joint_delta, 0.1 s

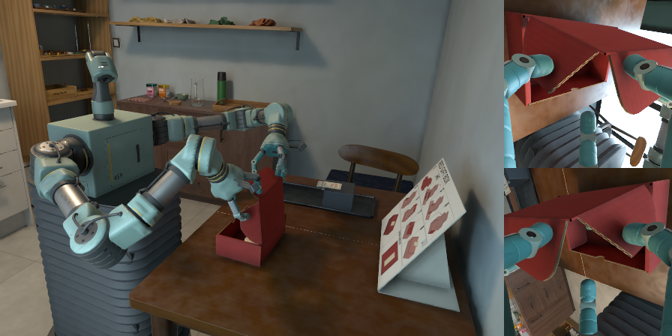R joints 75 28 -46 100 120 -101 -132, 540 -22 192, 17 67 -72, -59 -52 -62, 72, tips 0 -44 147, 38 22 146, -38 22 146. L joints 93 56 -77 99 -87 78 -26, 535 180 191, 20 -66 -72, 62 -48 62, 72, tips 0 45 147, 38 -22 147, -38 -22 146. Torso joints 194. Base. Camera 933 -850 620, -39 86 -34, 90 43 4

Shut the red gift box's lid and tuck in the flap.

R475511502581454523531501t500500500i500500500m500500500 L481531511588478444560500t500500500i500500500m500500500 B500500500
